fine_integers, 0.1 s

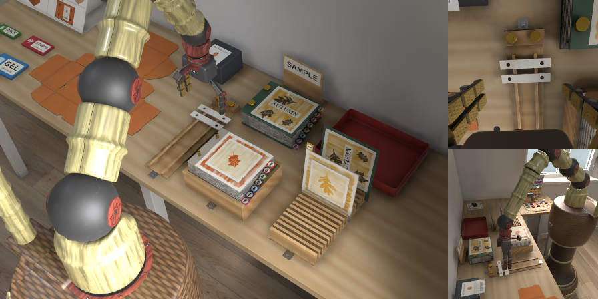R 647 272 871, 2 4 -100, -3 -100 -4, 132. Base. Camera -253 -620 2075, 49 45 -75, 61 -79 -8
64733,27225,87072,-31044,512,-285,13200,0,0,0

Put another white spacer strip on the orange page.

64560,27074,83277,-31344,237,-108,13200,-3,-4,0
